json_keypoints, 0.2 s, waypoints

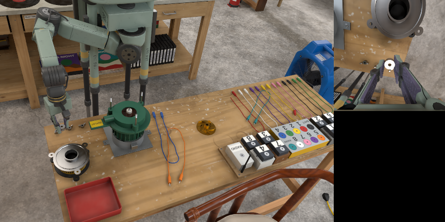R 488 -366 92, -1 0 -100, 22 -98 -1, 23. Base. Camera 1357 -430 998, -62 38 -69, 41 90 13
{"arm": {"points": [488.4, -366.5, 211.9, 482.8, -345.1, 92.0, 492.2, -387.0, 91.8]}, "base": [0.0, 0.0, 0.000]}

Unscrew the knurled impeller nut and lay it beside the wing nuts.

{"arm": {"points": [487.6, -365.8, 171.9, 485.6, -349.4, 51.8, 489.4, -382.7, 51.9]}, "base": [0.1, 0.0, 0.000]}
